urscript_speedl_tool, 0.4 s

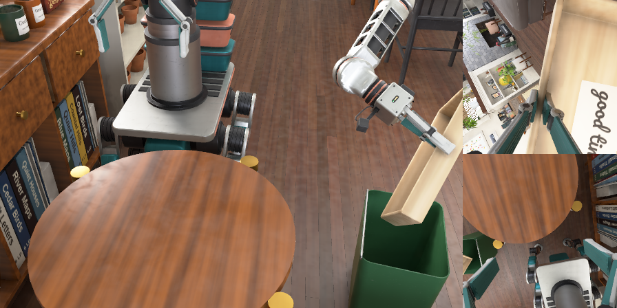R -166 373 816, 0 100 0, -99 0 14, 144. L 479 605 831, 72 39 -57, 16 71 69, 10. Camera 648, 0 60 80, 100 0 0

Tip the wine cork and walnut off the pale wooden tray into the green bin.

speedl(in_tool([0.000, 0.000, 0.000, 0.00, 0.00, 0.00]), a=5) # right
rq_move(0) # right
speedl(in_tool([0.009, -0.050, -0.027, -0.59, 0.36, -0.20]), a=5) # left
rq_move(255) # left
